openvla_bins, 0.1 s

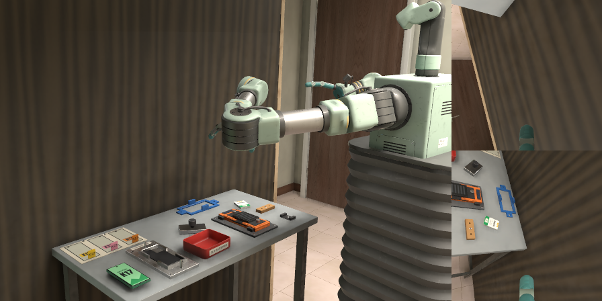R 340 -170 1735, -92 36 -13, -27 -37 89, 142, tips 0 -82 147, 71 41 147, -71 41 147. L 30 -61 1590, -21 49 85, -94 13 -31, 142, tips 0 82 147, 71 -41 147, -71 -41 147. Camera 648, 1 -97 -25

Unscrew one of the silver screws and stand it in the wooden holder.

128 128 128 128 128 128 255 128 128 128 128 128 128 128 128 128 135 143 125 113 132 126 255 128 128 128 128 128 128 128 128 128
